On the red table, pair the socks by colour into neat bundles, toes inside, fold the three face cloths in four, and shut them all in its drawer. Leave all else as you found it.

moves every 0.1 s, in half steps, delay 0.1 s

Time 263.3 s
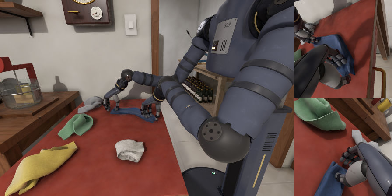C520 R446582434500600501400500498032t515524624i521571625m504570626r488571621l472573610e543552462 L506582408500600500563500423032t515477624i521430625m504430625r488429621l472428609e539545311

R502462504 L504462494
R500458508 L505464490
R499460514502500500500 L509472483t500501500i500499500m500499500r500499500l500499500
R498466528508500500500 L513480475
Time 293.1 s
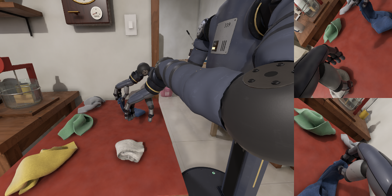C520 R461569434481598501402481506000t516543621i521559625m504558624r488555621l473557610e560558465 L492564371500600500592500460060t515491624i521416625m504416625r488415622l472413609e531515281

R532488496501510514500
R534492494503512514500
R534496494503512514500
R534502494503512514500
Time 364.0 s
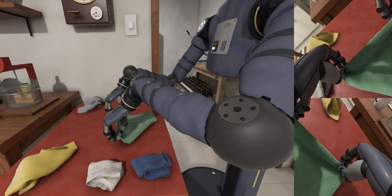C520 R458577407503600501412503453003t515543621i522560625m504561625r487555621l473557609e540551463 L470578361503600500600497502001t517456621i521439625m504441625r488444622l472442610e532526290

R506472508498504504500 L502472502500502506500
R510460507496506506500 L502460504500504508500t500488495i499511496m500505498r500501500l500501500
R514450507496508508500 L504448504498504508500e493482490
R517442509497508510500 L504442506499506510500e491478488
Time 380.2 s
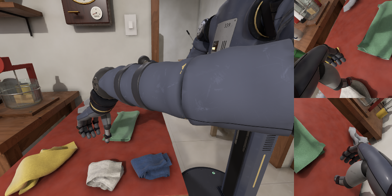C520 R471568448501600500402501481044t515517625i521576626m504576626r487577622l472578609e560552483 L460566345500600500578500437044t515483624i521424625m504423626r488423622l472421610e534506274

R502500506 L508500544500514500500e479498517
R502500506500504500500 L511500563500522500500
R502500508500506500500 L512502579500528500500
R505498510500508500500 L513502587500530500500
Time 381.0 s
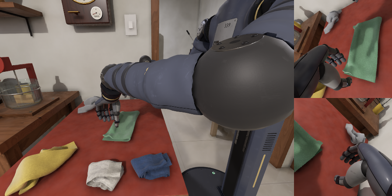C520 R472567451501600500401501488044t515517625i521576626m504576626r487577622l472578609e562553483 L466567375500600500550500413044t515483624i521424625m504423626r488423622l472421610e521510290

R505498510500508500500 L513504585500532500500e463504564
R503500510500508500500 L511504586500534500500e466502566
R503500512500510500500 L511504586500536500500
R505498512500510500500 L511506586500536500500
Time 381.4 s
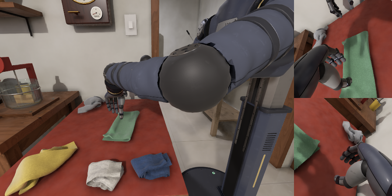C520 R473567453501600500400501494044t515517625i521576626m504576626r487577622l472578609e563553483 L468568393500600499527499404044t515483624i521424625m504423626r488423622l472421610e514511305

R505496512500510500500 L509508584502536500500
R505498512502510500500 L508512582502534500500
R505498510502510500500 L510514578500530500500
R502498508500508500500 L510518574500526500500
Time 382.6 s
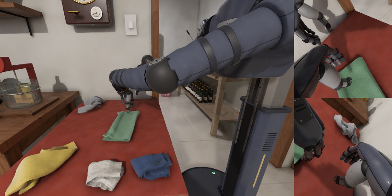C520 R474567457501600500400501507044t515517625i521576626m504576626r487577622l472578609e565554482 L473578426500600499487499401044t515483624i521424625m504423626r488423622l472421610e510517338

L500502500
L500510500498498500500
L500520500494500500500
L500524500492500500500
L498524500492500500500
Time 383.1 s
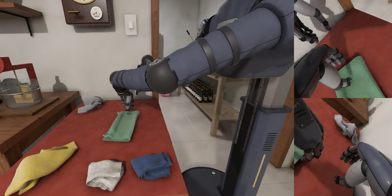C520 R474567457501600500400501507044t515517625i521576626m504576626r487577622l472578609e565554482 L473582426500600496488496401044t515483624i521424625m504423626r488423622l472421610e511517341

L500516500494500500500
hold
hold
hold
L500500500
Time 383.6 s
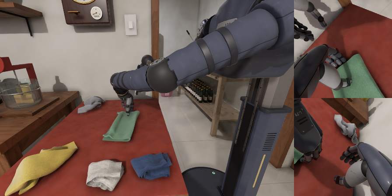C520 R474566457501600500400501507044t515517625i521576626m504576626r487577622l472578609e565554482 L473584425499600493488493401044t515483624i521424625m504423626r488423622l472421610e511517342

L500504500
L500506500
L500506500
L500506500
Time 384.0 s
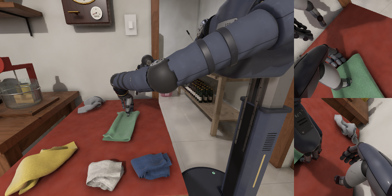C520 R474566457501600500400501507044t515517625i521576626m504576626r487577622l472578609e565554482 L473585426499600493488493401044t516483624i521424625m504423626r488423622l472421610e511518343

L500508498t499500500
L500508498
hold
hold
hold
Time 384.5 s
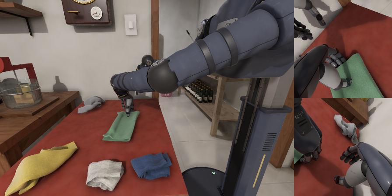C520 R475566457501600500400501507044t515517625i521576626m504576626r487577622l472578609e565554482 L473585426499600493488493401045t515483624i521424625m504424625r488423622l472421610e512518343

hold
Lt499499500
L500508498
Lm499500500
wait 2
L500506498502500500500
L500506498506500500500
L500508496506500500500m501500500
L500508496504500498500t499498500
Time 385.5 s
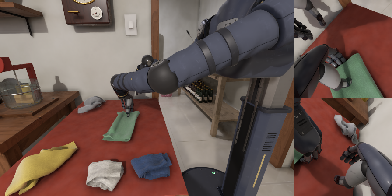C520 R474566457501600500400501507044t515517625i521576626m504576626r487577622l472578609e565554482 L473585426499600495488495401045t515484624i521424625m503424625r488423622l472421610e512519342

Lt500496500i500502500m501501500r500506500l500506500
L498506496t501488498i500506499m500503499
L498506494t501481496i500510498m500506498
L500508494t502478495i499511498m500506498r500503500l500503500
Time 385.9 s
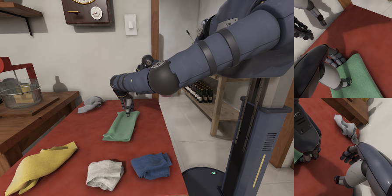C520 R475566457500600500400500507044t515517625i521576626m504576626r487577622l472578609e565554482 L473585425500600496488496401038t515479624i521427625m504425625r488428622l472426610e512519341

L502506496t501483496i499508499m500506499r500503500l500503500
L500504494t501489498i500506499m500505500r500504500l500504500
L500504494t501493499i500506499m500505500r500505500l500504500
L500506494i500506499m500505500r500505500l500505500
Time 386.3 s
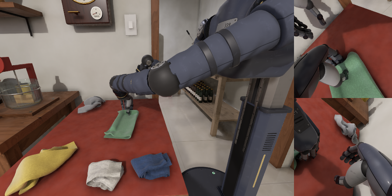C520 R474566457501600500400501507044t515517625i521576626m504576626r487577622l472578609e565554482 L472586424500600496488497401013t516462620i521436624m504432624r488432622l472430610e512519340

L500506494t500493498i500507499m500505499r500505500l500504500
L500506492500500500500m500505499r500504500l500504500
L500506492t500493498i500506499m500505499r500504500
L500506492t500493498i500507498m500505499l500503500
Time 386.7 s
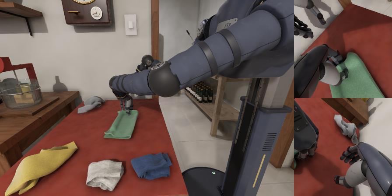C520 R474566457501600500400501507044t515517625i521576626m504576626r487577622l472578609e565554482 L472586423500600497488497401008t517460620i521438624m504435624r488436622l472435610e512520340

L500508492t500492498r500503499
L500508492i500508498m500505499r500503499l500502500
L499508490t500492497
L499508490t500492497i499509498l501502500
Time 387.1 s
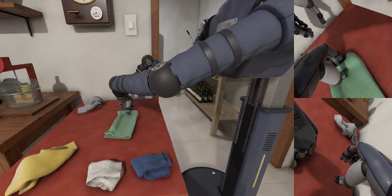C520 R474566457501600500400501507044t515517625i521576626m504576626r487577622l472578609e565554482 L472586423500600497488497401006t517459621i521438624m504437624r488439622l472438610e512520339

L499508490t500491497m501505499r500503500
L499508488
L499508488t500490497i500510497l500501500
L499508490m500505499l500501500
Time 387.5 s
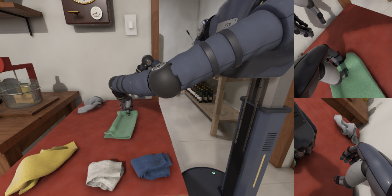C520 R475566457501600500400501507044t515517625i521576626m504576626r487577622l472578609e565554482 L472586422500600497488497401005t517459621i520438625m504439624r487441622l473440610e512520338

L500508492t500490496r500502499l500502500
Lt500489496i500511497r500503499
Lm500505498
hold
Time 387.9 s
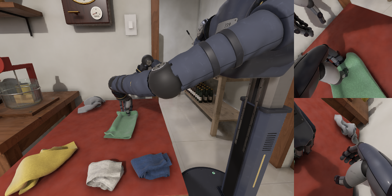C520 R474566457501600500400501507044t515517625i521576626m504576626r487577622l472578609e565554482 L472585421500600497488497401004t517459622i521439625m504440625r487443622l473442610e512520337

L500508494i499512496m500506498r500502500l500501500
hold
Lt500488495
hold
L500506494
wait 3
L500502496500500500500
L500496494502500500500
L500482492506500500500
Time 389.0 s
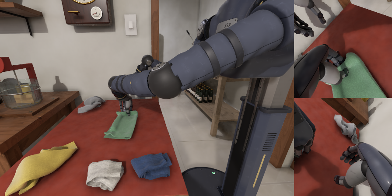C520 R474566457501600500400501507044t515517625i521576626m504576626r487577622l472578609e565554482 L472585421500600498488498401004t517459622i521439625m504441625r487443622l473443610e512520336

L500470492510500499500r500502500
L499460488512500499500
L499456486514500499500
L497456480516500497500
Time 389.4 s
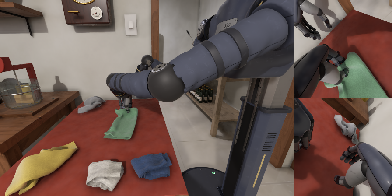C520 R474566457501600500400501507044t515517625i521576626m504576626r487577622l472578609e565554482 L472577419500600506488506401004t517459622i521439625m504441625r487445622l473443610e512519329

L496460472518500497500
L496462466518500497500
L496466462518500497500
L496472460520500497500
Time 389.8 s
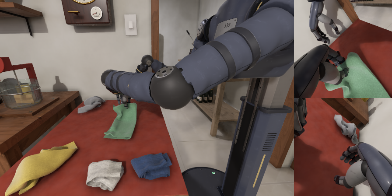C520 R474566457501600500400501507044t515517625i521576626m504576626r487577622l472578609e565554482 L471569413502598519488519403004t517458621i521439625m504441625r487445622l473443610e514521320

L496480458520500497500e518510455
L495486454520500499500
L493488450520500499500
L495498450518502497500
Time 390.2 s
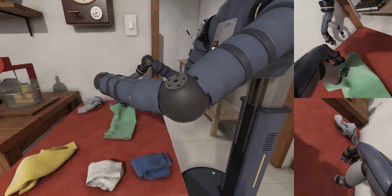C520 R474567457501600500400501507044t515517625i521576626m504576626r487577622l472578609e565554482 L470565403503594533488533406004t517458621i521438625m504441625r487445622l473443610e518524310

L495506454518502497500
L496516458516500497500
L496518464514500497500
L497514476510500497500
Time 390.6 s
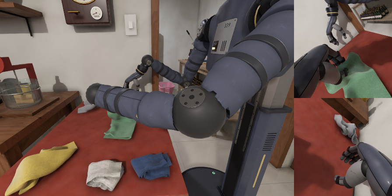C520 R474566457501600500400501507044t515517625i521576626m504576626r487577622l472578609e565554482 L469567395505590544489544411004t517458621i521438625m504440625r487445622l473443610e523528306

L497510486
L500506494502500500500
L500502498
hold
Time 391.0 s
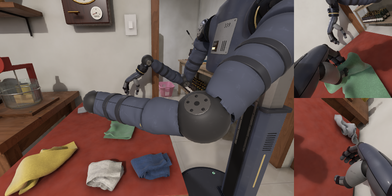C520 R474566457501600500400501507044t515517625i521576626m504576626r487577622l472578609e565554482 L468569393506588546489547412003t517458621i521438625m504440625r487445622l473443610e524529306

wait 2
L500502496502500500500
L499506488506500500500
L499512476512500497500
L496520468514500497500
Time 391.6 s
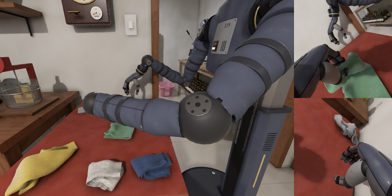C520 R474567457501600500400501507044t515517625i521576626m504576626r487577622l472578609e565554482 L468569391506587549489549414003t517458621i521438625m504440625r487445622l473443610e525531306

L496526464516500499500t500489496
L496530466514500499500
L498532472512500497500
L497530478510500499500l500501500
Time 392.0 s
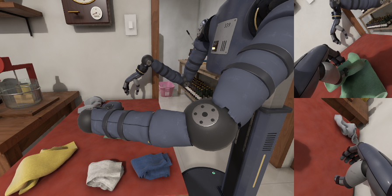C520 R474566457501600500400501507044t515517625i521576626m504576626r487577622l472578609e565554482 L467575384507581558490558419003t517457621i521438625m504440625r487445622l473443610e528534307

L499526484
L499516490502500500500
L500508496i499513496
hold
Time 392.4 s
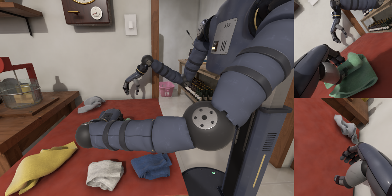C520 R474566457501600500400501507044t515517625i521576626m504576626r487577622l472578609e565554482 L467579382508579561490562422003t517457621i521438625m504440625r487445622l473443610e528535309

Lm501505498
Lt500488495
hold
L500496502t499494498i500510497m500503499r500498500l500498500e496494496
L500494504t498505502i500503499m500498500r500494500l500494500
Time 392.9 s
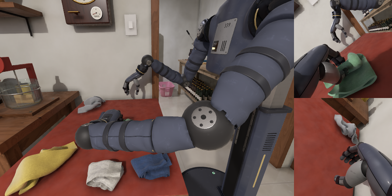C520 R474566457501600500400501507044t515517625i521576626m504576626r487577622l472578609e565554482 L467580382508579561490561422003t517458621i521438626m504441625r487445622l473443610e528535308

L500494506t498515503i500495500m500493501r501492499l501492500
L502496508t498512502i500498499m500496500r500493499l500494500
L502496508t499518501i500490500m500490500r500491500l501492500
L500496506t500505501i500497500m500498500r500495500l499495500
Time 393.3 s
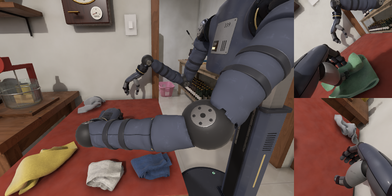C520 R474567457501600500400501507044t515517625i521576626m504576626r487577622l472578609e565554482 L467578383508579561490561422020t515470624i521436625m504436625r488437621l473436610e528535308

L500494506t500509500i500491500m500491500r500490500l500490500
L500494508t500501500i500497500m500497500r500495500l499494500
L500494506t500508500i500491500m500491500r500490500l500489499
L502494506t500502500i500498500m500498500r500497500l500497499
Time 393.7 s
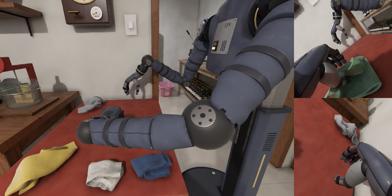C520 R474567457501600500400501507044t515517625i521576626m504576626r487577622l472578609e565554482 L467577384508579561490561422036t515479624i521428625m504428625r487428622l472426610e528535308

L502494506t500509500i500491500m500491500r500491500l500492500
L502496506t500502500i500498500m500498500r500498500l500498500
L500494508t500509500i500491500m500491500r500491500l500491500
L500494508t500507500
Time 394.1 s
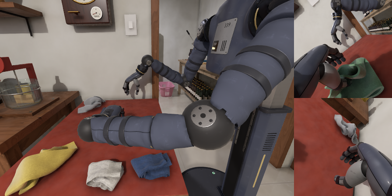C520 R474566457501600500400501507044t515517625i521576626m504576626r487577622l472578609e565554482 L468576386508579561490561422049t515485625i521421625m504421625r487420622l472419609e528535308

Ll500494500
hold
hold
hold
hold
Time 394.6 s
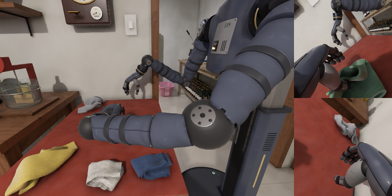C520 R474566457501600500400501507044t515517625i521576626m504576626r487577622l472578609e565554482 L468576386508579561490561422062t515492625i521415625m504415625r487414622l472412609e528535308

L500500496
L499500488
L497502476
L496502466498500500500
L496500458496500500500
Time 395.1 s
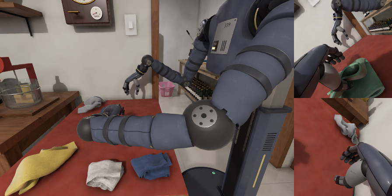C520 R474566457501600500400501507044t515517625i521576626m504576626r487577622l472578609e565554482 L467576383508579561490561422062t515492625i521415625m504415625r487414622l472412609e528534307

L493496454496500500500
L495494452494500500500
L495492452492498500500e498482468
L493486452490494501500
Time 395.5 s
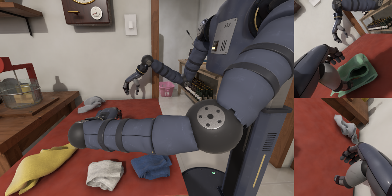C520 R474567457501600500400501507044t515517625i521576626m504576626r487577622l472578609e565554482 L466575373507581558490558419062t515492625i521415625m504415625r487414622l472412609e528532301

L491480452486488501500
L494474456482480501500
L494472460480474501500
L496474464480474499500
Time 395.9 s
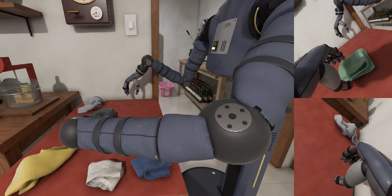C520 R474567457501600500400501507044t515517625i521576626m504576626r487577622l472578609e565554482 L464571363501587549499549413062t515492625i521415625m504415625r487414622l472412609e533527290

L498476468482474497500t500499500l500501500
L498480472482474497500
L501484476482474497500r500502500l500502500
L501486478484474497500t500495500i500503500m500502500
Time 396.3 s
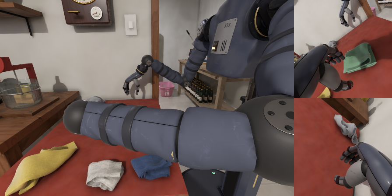C520 R474567457501600500400501507044t515517625i521576626m504576626r487577622l472578609e565554482 L463567356494594535517535408061t515491625i521415625m504415625r487414622l472413609e537522280

L501486478484474497500t500497500m500503500r500503500l500503500
L499486478484474495500t500496500m500502500l500502500
L501490482484474493500t501490499i500506500m500504500r500504500l500504500e503464476
L499492484486474493500t500499500i500501500m500501500
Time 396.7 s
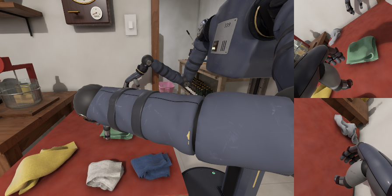C520 R474566457501600500400501507044t515517625i521576626m504576626r487577622l472578609e565554482 L463564351491597522536523410055t515487625i521418625m504417625r487417622l472416609e539515274

L499492486486472493500t500493499i500505499m500503499r500505500l500504500
L499494490488474493500t500501500i500502500m500503500r500503500l500502500
L500496494490478495500t500496500m500501500r500503500l500502500
L500498496492484496500t500491499i500505500m500503500
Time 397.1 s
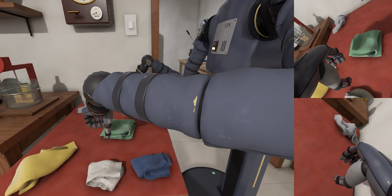C520 R474566457501600500400501507044t515517625i521576626m504576626r487577622l472578609e565554482 L463563348493599511554512417045t515482624i521423625m504421625r487422622l472420609e539511272

L500500498496490496500t500499500i500501500m500501500
Lt500503500m500502500
hold
hold
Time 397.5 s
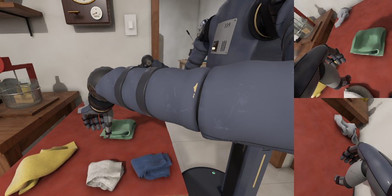C520 R474566457501600500400501507044t515517625i521576626m504576626r487577622l472578609e565554482 L463563347495600508559509420042t515480624i521424625m504423625r488423622l472421609e538510272

hold
L500498508498500500500
L501500520496500498500
L502502536496500496500
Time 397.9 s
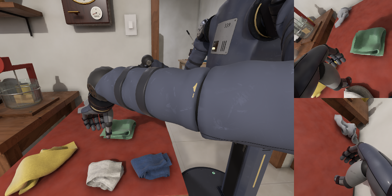C520 R474566457501600500400501507044t515517625i521576626m504576626r487577622l472578609e565554482 L463563348495600507559508420044t515482624i521424625m504423625r487423622l472421609e537510273

L503504550494500496500
L504508564494500494500
L504512570494500494500
L502516570494500496500
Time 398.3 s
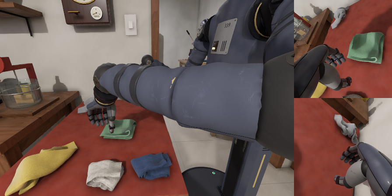C520 R474566457501600500400501507044t515517625i521576626m504576626r487577622l472578609e565554482 L464564360499600503559503420044t515482624i521424625m504423625r487423622l472421609e530513281

L504518568496500498500e466510544
L506520568
L506524568
L506532566500500500500
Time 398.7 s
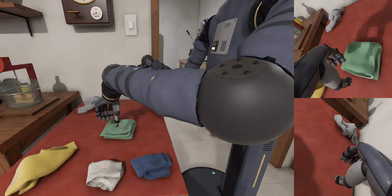C520 R474566457501600500400501507044t515517625i521576626m504576626r487577622l472578609e565554482 L465568374500600500559500419044t515482624i521424625m504423625r487423622l472421609e524516291

L505540558
L502544542
L501544522
L500534508
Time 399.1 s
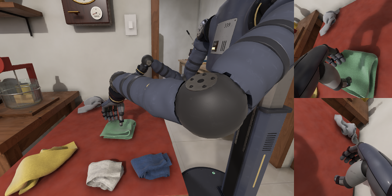C520 R474567457501600500400501507044t515517625i521576626m504576626r487577622l472578609e565554482 L465577385500600500559499419044t515482624i521424625m504423625r487423622l472421609e522522299

L500524502
hold
hold
R500500500
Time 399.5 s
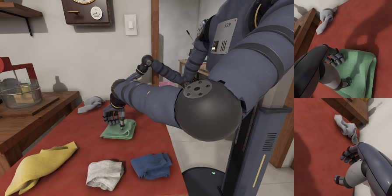C520 R474566457501600500400501507044t515517625i521576626m504576626r487577622l472578609e565554482 L465581386500600500559500419043t515482624i521424625m504424625r488424622l472421609e523523299

hold
Lr500499500
L500502500
hold
hold
L500504500
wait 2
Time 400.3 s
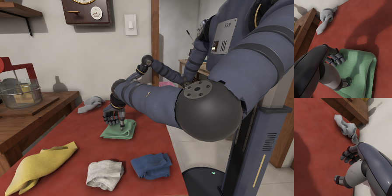C520 R474566457501600500400501507044t515517625i521576626m504576626r487577622l472578609e565554482 L465581385500600500559500420043t515482624i521424625m504424625r488423621l472421609e523523299

hold
hold
L500504500m499499501
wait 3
L502500500
L506500498t500501500m501499500
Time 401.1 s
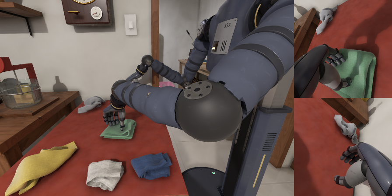C520 R474566457501600500400501507044t515517625i521576626m504576626r487577622l472578609e565554482 L465582385500600500559500420043t515482624i521424625m503424626r487423621l472421609e523523299

L512502495
L524502491500498500500
L535502486500496500500t500501501r500500501
L545502482500496500500
